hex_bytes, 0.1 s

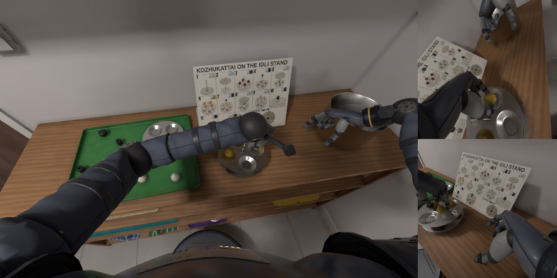R 393 489 365, -45 87 -21, -43 0 90, 52, tips 15 1 125, 15 92 126, 6 44 74, -10 40 66, -21 39 60. L 184 517 331, -1 100 0, -65 -1 -76, 14, tips 14 -26 124, 15 -65 125, 7 -45 65, -10 -42 57, -22 -41 52. Base. Head -3 55. Camera 641, 0 82 57, 100 0 0

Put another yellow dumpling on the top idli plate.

8008008008008008007538008008008008008008008008008008008008008008007E77C088C800800800FF2800800800800800800800800800800800800800800800800800800800800
